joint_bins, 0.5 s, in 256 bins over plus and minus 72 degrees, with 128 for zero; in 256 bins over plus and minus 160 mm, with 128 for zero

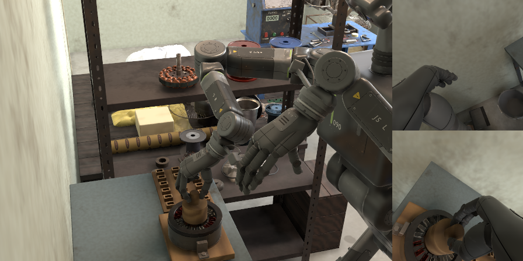R joints 92 32 -104 117 48 -86 104, 452 -99 145, 0 -1 -100, 97 -23 0, 18, tips 15 30 124, 24 64 125, 7 64 125, -10 42 56, -22 42 51. L joints 105 55 -63 113 82 -103 54, 424 240 431, 0 0 -100, -100 0 0, 96, tips 15 12 123, 21 -106 124, 4 -106 125, -13 -107 122, -28 -104 102. Torso joints 349. Camera 806 901 964, -29 -81 -50, -94 34 0

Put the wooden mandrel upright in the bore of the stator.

124 127 126 127 124 130 129 9 128 128 128 128 128 128 128 128 128 128 128 128 128 128 128 128 128 128 128 128 128 128 255 128 128 128 128 128 128 128 128 128 128 128 128 128 128 128 128
